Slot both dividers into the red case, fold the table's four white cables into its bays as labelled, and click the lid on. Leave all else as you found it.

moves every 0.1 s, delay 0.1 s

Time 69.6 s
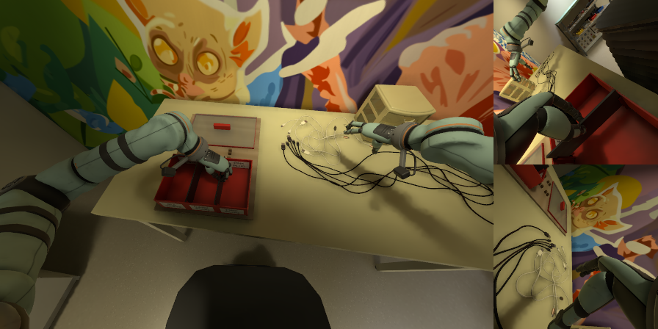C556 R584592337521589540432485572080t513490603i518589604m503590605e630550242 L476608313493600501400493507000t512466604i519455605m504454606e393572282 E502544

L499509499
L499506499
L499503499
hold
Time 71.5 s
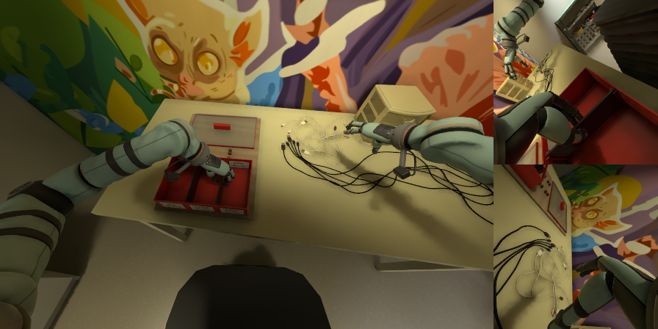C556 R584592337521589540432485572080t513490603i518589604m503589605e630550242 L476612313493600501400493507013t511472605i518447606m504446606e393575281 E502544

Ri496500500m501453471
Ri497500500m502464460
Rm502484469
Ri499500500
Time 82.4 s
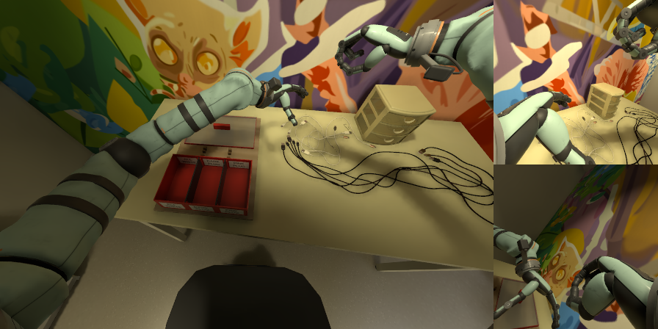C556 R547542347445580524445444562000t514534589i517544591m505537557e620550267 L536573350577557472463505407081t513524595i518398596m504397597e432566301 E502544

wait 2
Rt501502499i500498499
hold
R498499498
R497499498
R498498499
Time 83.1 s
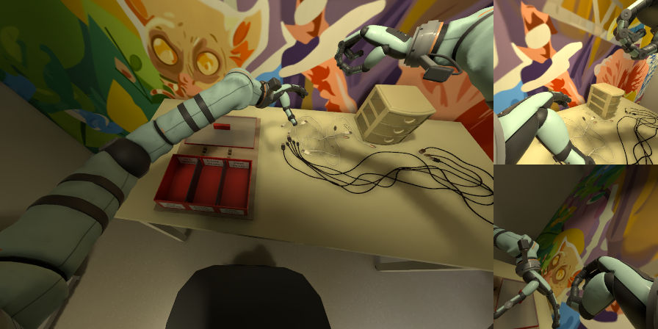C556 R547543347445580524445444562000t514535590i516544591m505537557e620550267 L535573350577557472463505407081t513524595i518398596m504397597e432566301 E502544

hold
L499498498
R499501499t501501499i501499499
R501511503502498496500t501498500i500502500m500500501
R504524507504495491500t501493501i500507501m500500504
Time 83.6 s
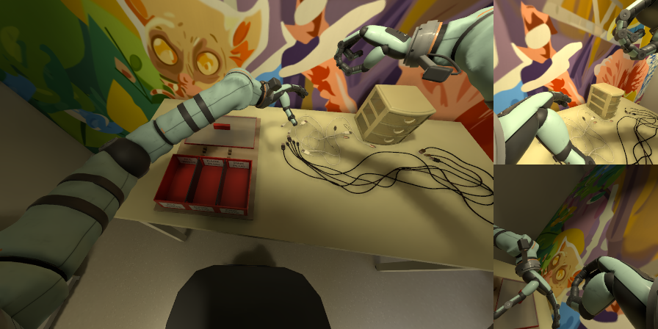C556 R547543347445580524445444562000t514535590i517544591m505537557e620551267 L536573350577557472463505407081t513524595i518398596m504397597e432566301 E502544

R506537511505493486500t500489501i499510501m500500505
R507546514506492482500i498509501
R508550515507492481500t500495500i499505500
R508551515507491480500i499501500
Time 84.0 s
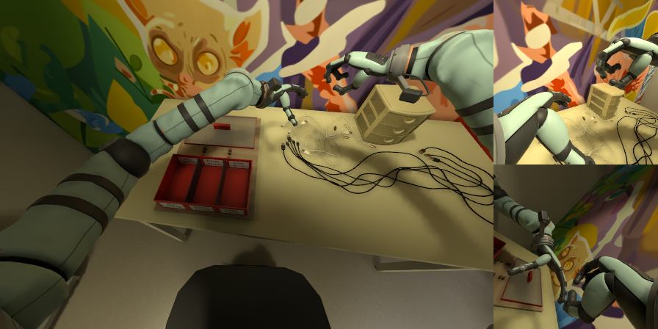C556 R550559352459588525429452552006t514526590i516553592m505536562e616557270 L536573350577557472463505407081t513524595i518398596m504397597e432566301 E502544

R508551515507491480500
R508551515507491480500t500501500
R508552515507491480500
R508551515507492480500
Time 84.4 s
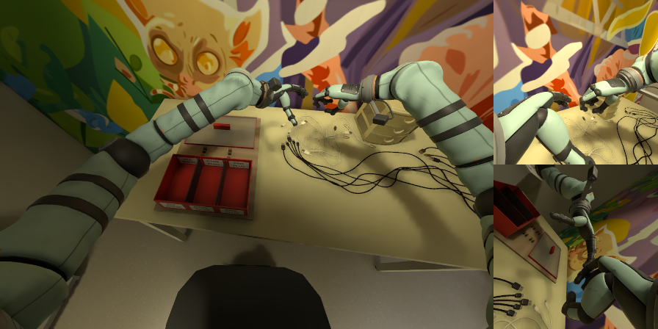C556 R555586361485593532410474534008t514525590i515554592m505537562e609566275 L536573350577557472463505407081t513524595i518398596m504397597e432566301 E502544

R508550513507492481500t500501500i500499499
R507548512506493483500
R505541508504496488500i500499500
R503534504503498493500
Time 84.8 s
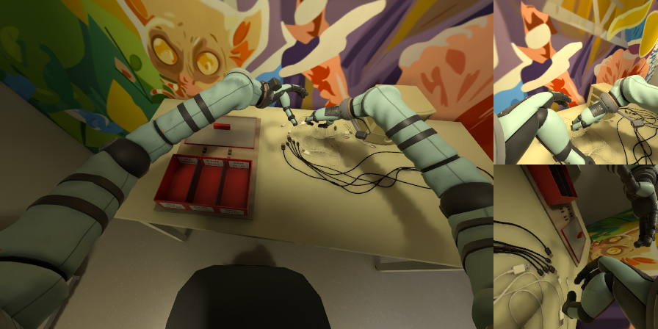C556 R559609367504592540402496521007t514526590i515553591m505537562e602573278 L536573350577557472463505407081t513524595i518398596m504397597e432566301 E502544

R501525501502499496500
R499518500
R499508499
hold
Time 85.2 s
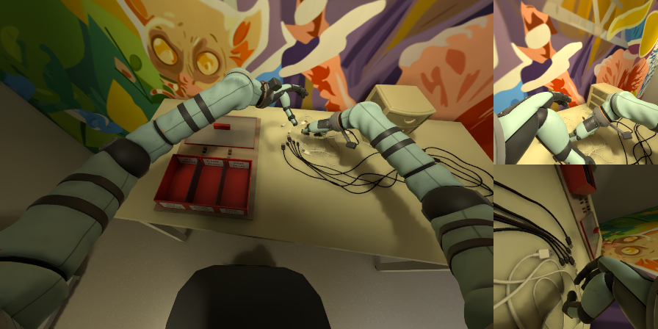C556 R560620368508591541402500519006t514526590i515553592m505537562e599577277 L536573350577557472463505407081t513524595i518398596m504397597e432566301 E502544

hold
R499498499
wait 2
R499505499
R499512499
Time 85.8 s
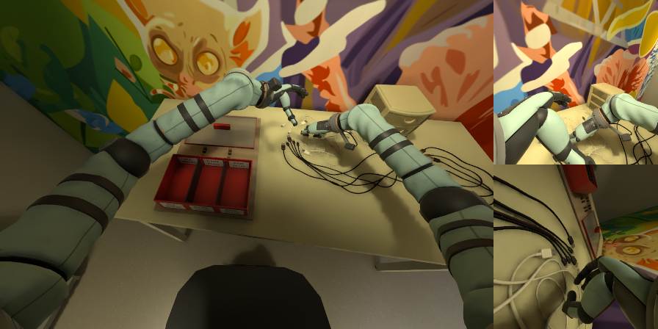C556 R560620368508591542402500520006t514526590i515553592m505537562e599577277 L536573350577557472463505407081t513524595i518398596m504397597e432566301 E502544

R500514498
R499512498
R499508499
R499505499
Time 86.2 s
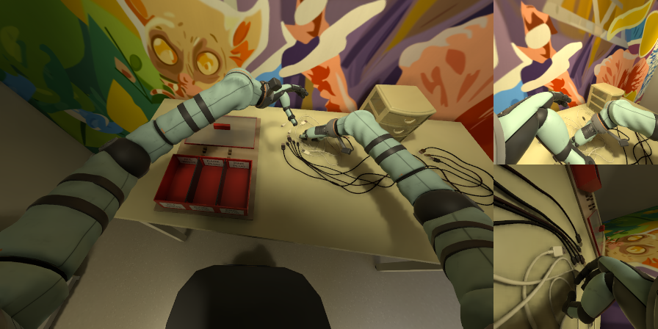C556 R560626368508591542402500520006t514526590i515553592m505537562e598580277 L536573350577557472463505407081t513524595i518398596m504397597e432566301 E502544

hold
R500501498
hold
R500501499
Rt500501501i500498501
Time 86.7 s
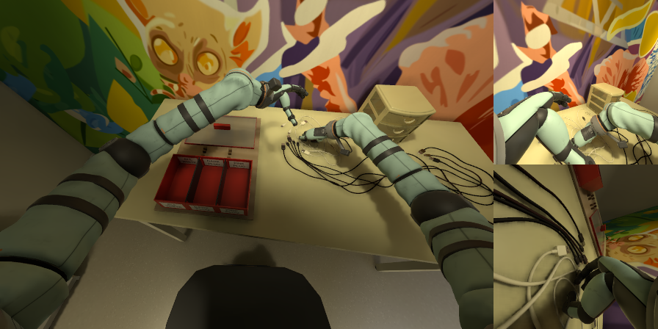C556 R560628368508591542402500520006t514526590i515553591m505537562e597580277 L536573350577557472463505407081t513524595i518398596m504397597e433566301 E502544

Rt500503501i500496501
hold
Rt501504500i501495500
Ri501495500
Rt501503500
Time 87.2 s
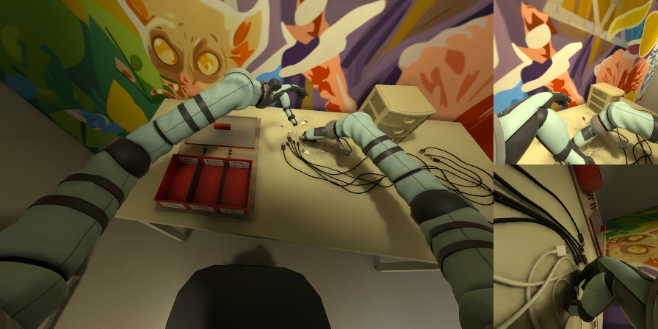C556 R560628368508591542402500520001t514529590i515549591m505537562e597580277 L536573350577557472463505407081t513524595i518398596m504397597e433566301 E502544

Rt500503500i500496501
Rt500503500i500496500
Rt500503500i500496500
Rt500504500i500496500
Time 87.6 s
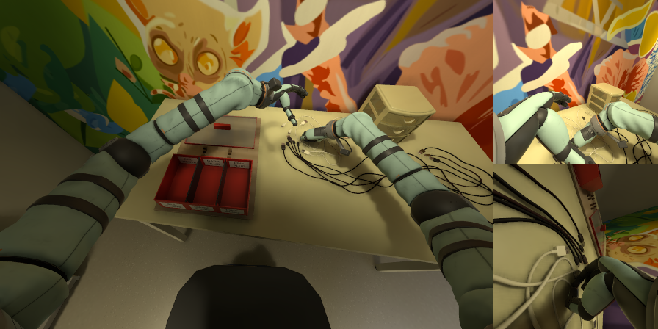C556 R560628368508591542402500520000t514533590i516545591m505537562e597580277 L536573350577557472463505407081t513524595i518398596m504397597e433566301 E502544

hold
Rt500502500i500500501
Rt501507496i501494496m500500499
Rt503513492i503487492m500500497
Rt503518488i504483488
Rm500500497
Rm500500497
hold
Rm500500497
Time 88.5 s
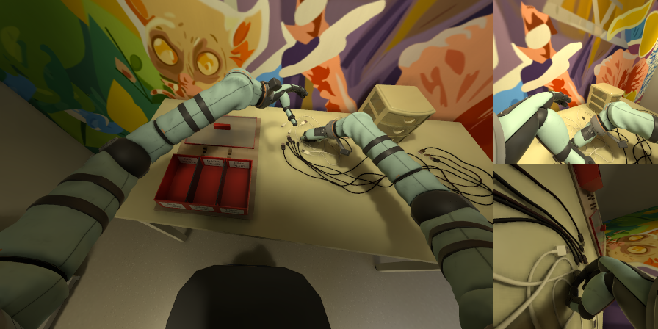C556 R560628368508591542402500520000t514534591i516544591m506537558e597580277 L536573350577557472463505407081t513524595i518398596m504397597e433566301 E502544

R500501499 L499497499
R500498499m500500498 L499491499
R500493499500500501500m500500498 L500483499
R499484498499501503500m500500498 L500476499
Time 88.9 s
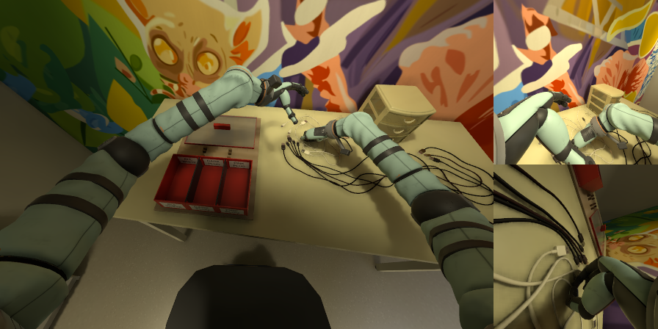C556 R560627368508591541402500520000t514534591i516544591m506537555e597580277 L535571350577557472463504407081t513524595i518398596m504397597e432565301 E502544

R498474497498503505500t503514491i503487491 L499470498
R497464496498504507500t502510494i502491494m500501498 L499469498
R496457495497505510500t502509495i502492495 L499470498
R496453495495506512500t502511494i502490494 L499474499
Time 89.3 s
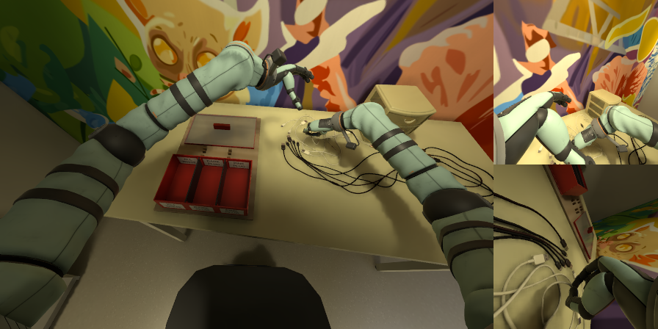C556 R559613367500593538404489526000t514533591i516544592m506538552e602575276 L536557350577558472463505407081t513524595i518398596m504397597e433557304 E502544

R496450495495506513500t502513492i503488492 L499480499
R496448495495506514500t502514491i503487491 L499488499
R496448495495507515500t503516489i504485489
R495449493495506514500t503518488i504484488e510481500
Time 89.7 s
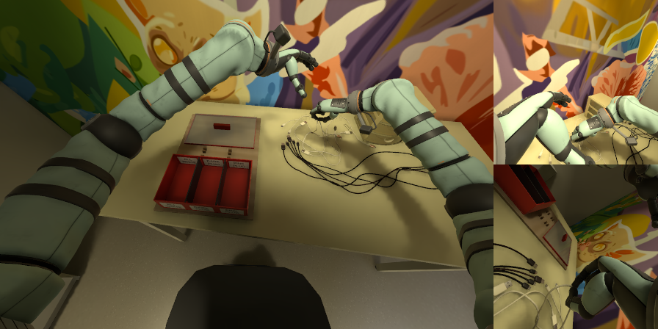C556 R557593365486594532410475535000t514534591i516544592m506538552e606570276 L536552350577557472463505407081t513524595i518398596m504397597e433554304 E502544

R494448491495506514500t503518487i504483487
R493449489495506513500
R492450487496506512500
R491451485496505512500
